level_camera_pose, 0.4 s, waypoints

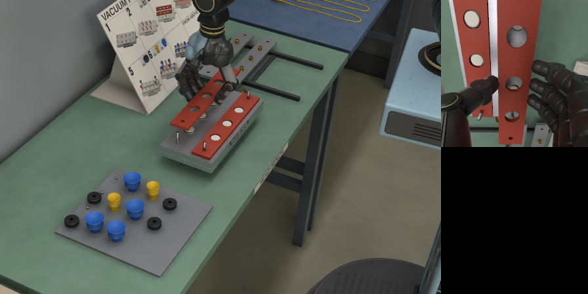R 18 1019 1514, -2 100 2, -90 -3 44, 44, tips 0 -35 175, 30 32 178, 0 32 178, -30 32 178. Base. Camera 1144, 3 62 78, 100 -5 0
R504755629498600502410497544044t500500500i500500500m500500500r500500500 B500500500

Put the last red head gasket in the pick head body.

R501758625497600502410497544029t500513497i500493499m500493499r500493499
